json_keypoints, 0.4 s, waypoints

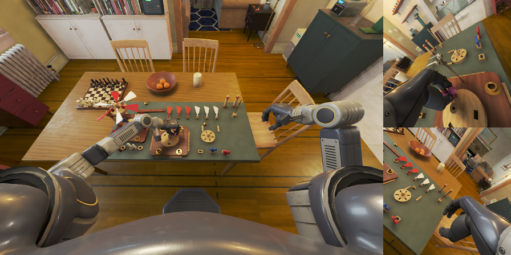R 413 -338 318, 0 0 -100, 98 18 0, 30, tips 15 24 125, 23 69 125, 7 69 126, -10 41 66, -21 39 59. L 492 104 93, 3 -9 -100, -46 88 -9, 2, tips 17 -37 124, 27 -53 125, 6 -55 126, -10 -43 56, -22 -42 51. Base. Head 0 58. Camera 101 0 785, 53 0 -85, 0 -100 0
{"right": {"points": [412.5, -337.9, 437.9, 388.0, -342.4, 317.9, 437.7, -333.5, 318.0], "thumb": [14.8, 23.9, 124.9], "index": [23.4, 69.3, 125.4], "middle": [6.8, 69.4, 125.8], "ring": [-10.2, 40.5, 66.0], "little": [-21.0, 39.3, 59.4]}, "left": {"points": [488.2, 114.8, 212.3, 486.8, 113.7, 91.8, 496.9, 94.5, 93.9], "thumb": [17.0, -37.4, 123.5], "index": [27.4, -53.4, 125.0], "middle": [5.6, -54.9, 125.5], "ring": [-9.9, -43.0, 56.1], "little": [-22.0, -41.6, 50.7]}, "base": [0.0, 0.0, 0.000], "head": [-0.001, 1.012]}

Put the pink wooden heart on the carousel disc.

{"right": {"points": [413.4, -338.8, 437.4, 388.8, -343.3, 317.3, 438.6, -334.4, 317.4], "thumb": [14.7, 24.0, 124.9], "index": [24.3, 69.7, 125.5], "ring": [-10.1, 40.3, 65.4], "little": [-20.7, 39.3, 59.5]}, "left": {"points": [488.0, 106.0, 209.9, 490.4, 110.4, 89.6, 501.3, 93.7, 90.8], "thumb": [18.4, -66.8, 109.4], "index": [19.2, -36.2, 117.3], "middle": [4.9, -37.8, 115.4], "ring": [-10.0, -42.8, 56.0], "little": [-21.7, -41.6, 50.6]}, "head": [0.000, 1.002]}
